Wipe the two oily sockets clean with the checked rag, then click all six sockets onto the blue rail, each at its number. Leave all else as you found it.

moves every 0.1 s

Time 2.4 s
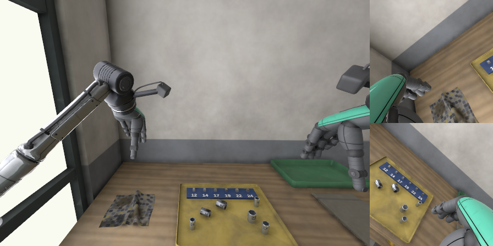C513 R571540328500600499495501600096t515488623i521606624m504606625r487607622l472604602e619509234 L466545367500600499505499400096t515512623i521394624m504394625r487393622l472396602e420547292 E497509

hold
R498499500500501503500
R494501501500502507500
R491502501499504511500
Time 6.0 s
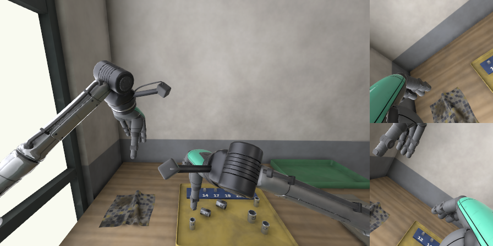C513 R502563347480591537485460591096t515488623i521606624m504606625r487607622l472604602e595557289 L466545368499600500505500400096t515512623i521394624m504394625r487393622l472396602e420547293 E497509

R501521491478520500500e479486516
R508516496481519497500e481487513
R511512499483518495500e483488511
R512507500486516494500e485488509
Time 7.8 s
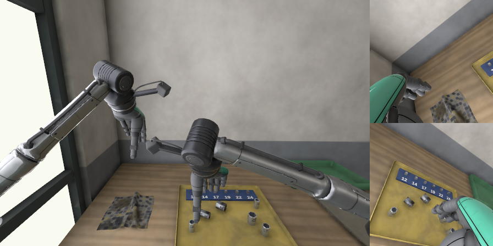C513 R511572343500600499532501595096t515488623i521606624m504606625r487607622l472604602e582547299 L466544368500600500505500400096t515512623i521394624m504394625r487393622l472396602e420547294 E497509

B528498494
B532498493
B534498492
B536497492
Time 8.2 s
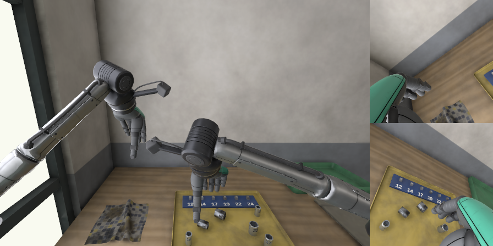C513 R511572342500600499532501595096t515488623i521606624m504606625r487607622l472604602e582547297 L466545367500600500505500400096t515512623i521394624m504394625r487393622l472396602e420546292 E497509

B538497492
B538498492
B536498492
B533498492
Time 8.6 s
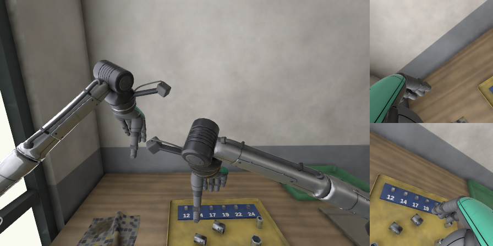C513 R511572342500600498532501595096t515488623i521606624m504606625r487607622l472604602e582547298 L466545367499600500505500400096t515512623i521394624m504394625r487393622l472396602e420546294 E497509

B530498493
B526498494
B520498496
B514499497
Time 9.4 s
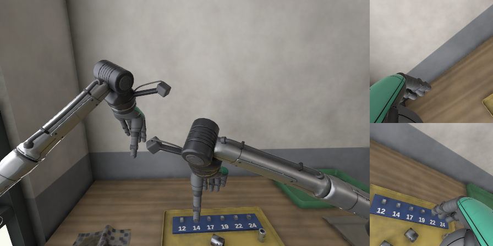C513 R511572342500600498532501595096t515488623i521606624m504606625r487607622l472604602e582547297 L466545367500600500505500400096t515512623i521394624m504394625r487393622l472396602e420546292 E497509

hold
hold
hold
hold
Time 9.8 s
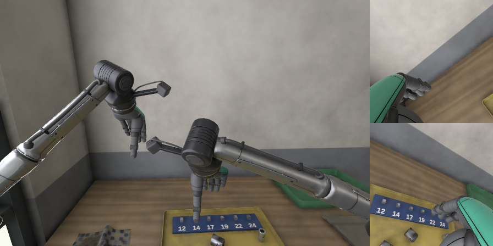C513 R511572342500600498532501595096t515488623i521606624m504606625r487607622l472604602e582547297 L466545367500600500505500400096t515512623i521394624m504394625r487393622l472396602e420546292 E497509

hold
hold
hold
E500501
E501517
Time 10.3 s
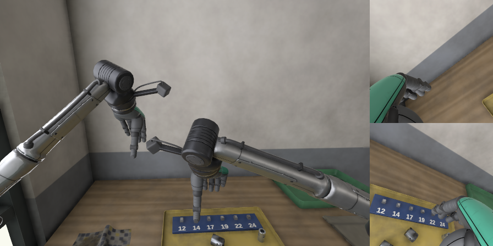C513 R511572342500600499532501595096t515488623i521606624m504606625r487607622l472604602e582547297 L466545367500600500505500400096t515512623i521394624m504394625r487393622l472396602e420546292 E497509

E503545
E506577
E507598
E507599
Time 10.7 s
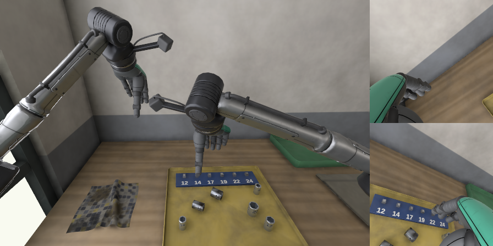C525 R512568343500600499533501594096t515488623i521606624m504606625r487607622l472604602e583543297 L468540369500600500504500400096t515512623i521394624m504394625r487393622l472396602e421542294 E498520

E505577
hold
hold
hold
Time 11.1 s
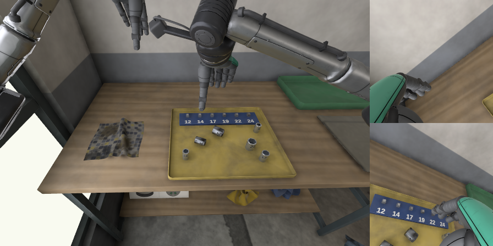C543 R514562346500600498535501594096t515488623i521606624m504606625r487607622l472604602e584537299 L470534373500600500502500400096t515512623i521394624m504394625r487393622l472396602e422536299 E499539

hold
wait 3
Rm500499500
Ri498500500m500488501r500493501l500499501
Ri496500500m500457488r500467498l502482507
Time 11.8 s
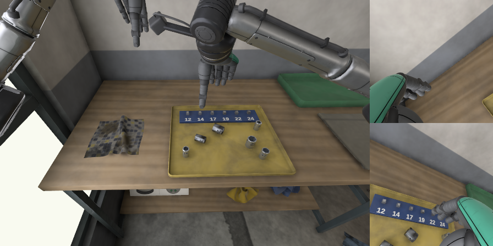C543 R514562346500600499535501594096t515488623i520606624m504599626r488602622l472603603e584536299 L470534373500600500502500400096t515512623i521394624m504394625r487393622l472396602e422536299 E499539

Ri495500500m501442464r502439474l505451500
Rm502456455r502445453l507437474
Ri498500500m502480465r504469452l505456454
Rm501495485r502494472l503485461
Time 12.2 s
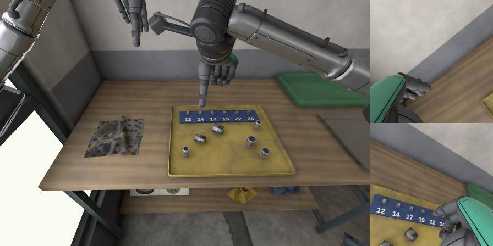C543 R514562346500600499535501594072t515488623i516605624m506545580r490540575l478538572e584536299 L470534373500600500502500400096t515512623i521394624m504394625r487393622l472396602e422536299 E499539

Rm500498493r500499491l501499482
Rm500499495r500500494l501501493
R500503500501500502500t500505501i500495501 L499503499500499500500t500495501i500505501m500505500r500505500l500503502
R501511499502500506500t500510501i500490501e513501494 L496509498500496500500t500490501i500510501m500511500r500511500l500508504
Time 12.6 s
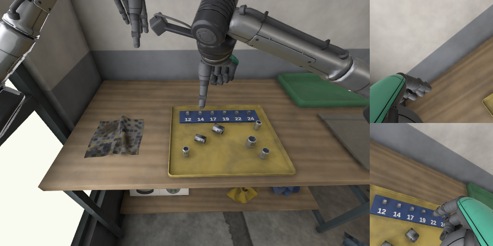C543 R514563346498600499535501594067t515491624i516602625m506543574r490540567l479539560e584537299 L470535372500600500503500400096t515509624i521398625m504396625r488396622l472397603e422536299 E499539

R503524499505501511500t500512501i500489501e524507487 L491518496500491500500t500489501i500512501m500512500r500512500l500509504
R505539499508501519500t500513500i500487500 L486530493500486500500t500494500m500506500r500506500l500505502
R505550498510501525500t500513500i500487500 L482540491500482500500t500491501r500505500l500504502
R506557497512501527500t500513500i500487500 L479546490499479500500t500498500m500502500r500502500l500503502
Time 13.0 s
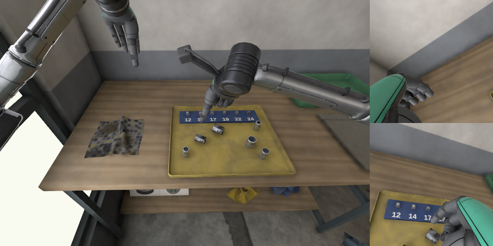C543 R515577346475596509536501593046t515505624i516587625m506543574r490540566l479539560e597546290 L465547370500600500521500402079t515500624i521407626m504405625r488405622l472404607e417544296 E499539

R506558498513502527500t500503500i500497500 L478546490499478500500t500495500i500502500r500504500
R505557497512501527500t500510500i500492500m500500499r500500499l500500499 L477547489500478501500t500485500i500508501m500505500
R504549497510501524500t500501500i500498500m500501500r500501500 L477547489500478501500t500499500i500502500m500503500
R503536497508501518500t500503500i500495500r500501500 L478548489499478500500t500492500i500504500m500504500
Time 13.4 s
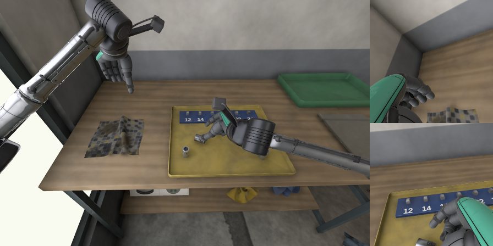C543 R515600346442578523538500593032t515514624i516578625m506543574r490540566l479539559e610559272 L455567366500600500552500414063t515489625i521412626m504409625r488409622l472408608e411556291 E499539

R502521498505500511500t500499500i500499500m500500501r500500501 L478548490499478500500t500508499i500497499m500501500e491519487
R501509500t501512499i501487499m500500499r500500499l500500499 L477548490500478500500
R500502501t500501500i500499500m500499500r500499500l500500501 L478546490500478501500m500499500
Rt500504500i500497500l500500501 L480543490500479501500
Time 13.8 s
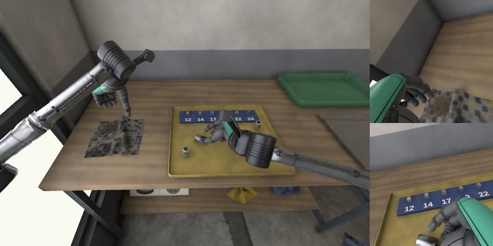C543 R515605345434571526537500593024t516519624i516572625m506543574r490540566l478539559e611562268 L445589361500600500579500438071t515496624i521410625m504410625r488409622l472408608e408564285 E499539

Rt499497500i499506500m500500501 L483537492500483500500
Ri499503500 L487527494499488500500
L492515497499493500500
L497505499500497500500
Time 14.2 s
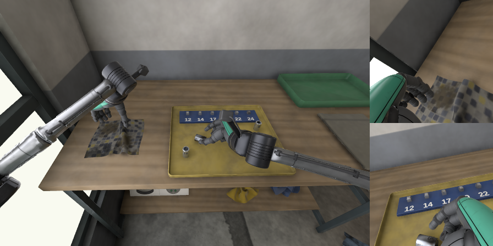C543 R515605345434571527538500593028t515517624i515576625m506543575r490540566l478539560e611562268 L440599359500600500587500451072t515496624i521410625m504410625r488409622l472408608e408569282 E499539

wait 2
R500500499
Rt500503500i500498500 L500501500
R500504501t500505500i500496500 L500505500
R498509504500501500500i500495500 L500511499
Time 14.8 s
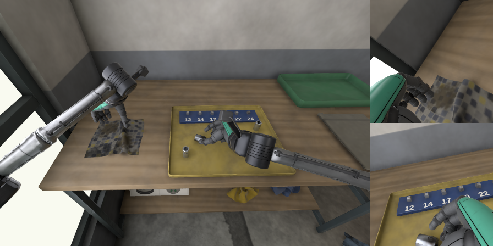C543 R515605345434571527538500593025t515519624i515575625m506543575r490540566l478539560e611563268 L440600359500600500588500452072t515496624i521410625m504410625r488409622l472408608e408570281 E499539

R497516507t500504500i500496500 L499520499
R496521510t500504500i500496500 L498528499e499507495
R497521510i500496500 L498531499e499507495
R497518508t500503500i500496500 L499529499
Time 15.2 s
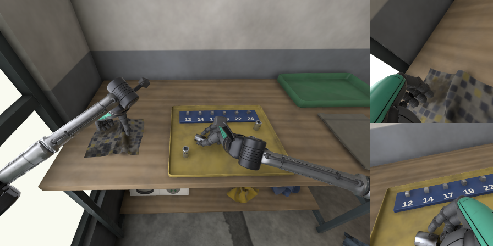C543 R514612349435571527538500592019t515523624i515571625m506543574r490540566l478539560e608567269 L440609358500600500588500452072t515496624i521410625m504410625r488409622l472408608e408572279 E499539

R499511505t500504500i500496500 L499522499
Ri500501500e498500503 L500516499
R500501500t500504500 L500509500
Rt500504500 L500507500
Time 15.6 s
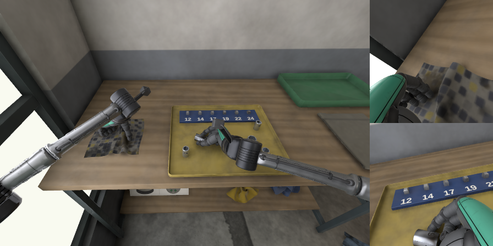C543 R513616350435571527538500592014t515528624i515569625m506543575r490540566l478539560e606568271 L439617359500600501588501452072t515496624i521410625m504410625r488409622l472408608e408574278 E499539

R500500501t500504500 L500507500499500500500
Rt500504500 Lm500499501
Rt500502499i500496499m500500499
Rt500508497i501489498m500500497r500501498l501500498 Lt500500501
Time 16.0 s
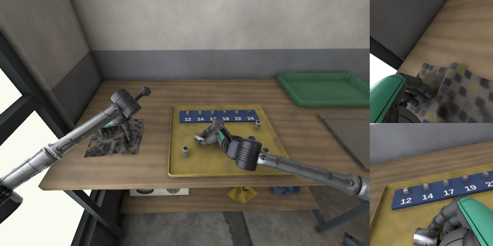C543 R513616351435571527538500592011t515531624i515570625m506543575r490540566l478539560e606568271 L439617359499600501588501452072t515497624i521410625m504411625r488409622l472408608e409574278 E499539

R500496501500500499500t501514495i502484496r500500497
R499492501500500497500t502516495i502485496m500500497r500500497l501500497 Lm500498502
R498488501499498492500i502485496m500500497r500500497
R497487501499495486500m500500497r500500497l501500497
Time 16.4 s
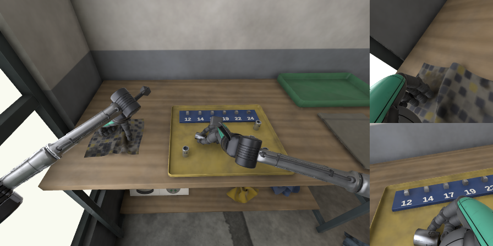C543 R513613351438574526537498593009t515532624i516568625m506544571r490540563l479539557e606566272 L439617359499600501588501452072t515497625i521410625m504411625r488409622l472408608e408574278 E499539

R497488502499493480500m500500497r500500497 Lm501497501
R495491502498491475500m500500497r500500497l500500498e488485523
R494493502498490473500m500500497r500500497l500500498e484485525 Lt501500500
R495494501498491473500e482487525
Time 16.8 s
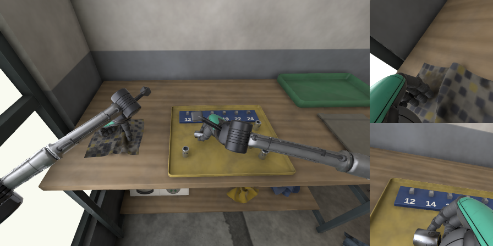C543 R513610351464591519523489597009t515532624i516567625m506544567r490540559l479539554e602561281 L439617359499600501588501452072t515497625i521410625m504410625r488409622l472408608e409574278 E499539

R495495501498491473500m500500497r500501498l500501498e480489524
R495495501498491472500e477489524 Lm501497501
R494496501498491472500
R494499501498491473500m500501498r499501499l500501499
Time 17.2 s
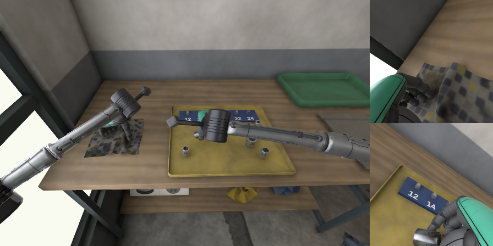C543 R513608350496599515507485599009t515531624i516567625m506544564r491540558l479540552e592556290 L439617359499600501588501452072t515497625i521410625m504410625r488409622l472408608e409574278 E499539

R494500501498490473500 Lm500497501
R495501501498490473500
R495503501499491473500r500502499l500501499e470490516 Lm500496501
R495504500499491473500e469490515 Lt501500499
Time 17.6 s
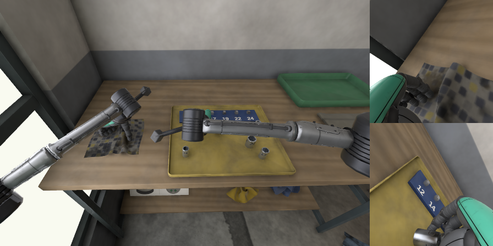C543 R512609350536592516485489598010t516531624i516567625m506545562r490542557l478541551e580553298 L439617359499600501588501452072t515497625i521410625m504410625r488409622l472408608e409574278 E499539

R495503500499491473500
R496504500498492475500
R496503501499494482500
R497502501499496488500
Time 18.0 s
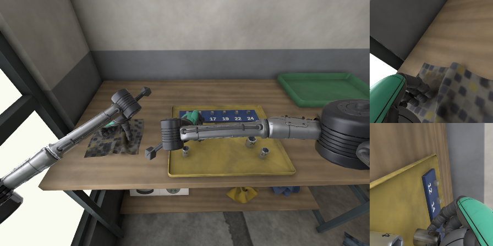C543 R512610350564574520472498596010t516531624i516567625m506545562r490543556l478542551e569550302 L439617359499600501588501452072t515497624i521410625m504410625r488409622l472408608e409574278 E499539

R499501501499498494500
R499501500500499498500 Lt501500501
R500500501
hold
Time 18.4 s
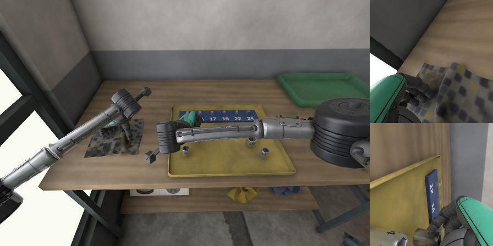C543 R512609350567571522470499595010t516532624i516567625m506545562r490543556l478542551e567550302 L439617359499600501588501452072t515496624i521410625m504410625r488409622l472408608e409574279 E499539

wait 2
R499501501
hold
R499501502 Lt501501500
hold
R499500501
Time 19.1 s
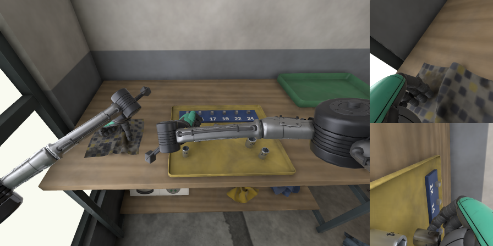C543 R511610351567571522470499595010t516532624i516567625m506545562r490543556l478542551e567550302 L439617359499600501588501452072t515497624i521410625m504410625r488409622l472408608e409574278 E499539

hold
R499501501 Lt500495500i500506500m500504501r500505500l501504501
R500505500499500501500 L500506499m500505500
R501508500 L500505499i500506500r500505500l500505501
R501510500500500501500 L500504499t500495500i500505500m500505500r500505500l500505500
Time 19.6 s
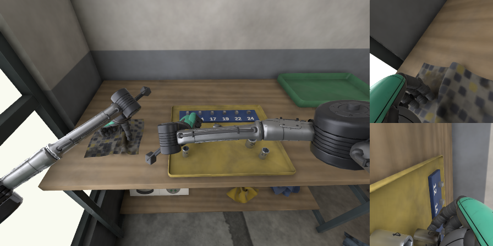C543 R512611350567572521470500595010t516532624i516567625m506545562r490543556l478542551e568551302 L439617359499600501588501452067t515495624i521415625m504412625r488414622l473412609e409574278 E499539

R500510500500500501500 L500503499t500494500i500506500m500505500r500505500l500505500
R500507500 Lm500505500r500505500l500504500
R500504500 Lt500494500i500505500m500505500r500505500l500505500
Lt500494500i500505500m500505500r500505500
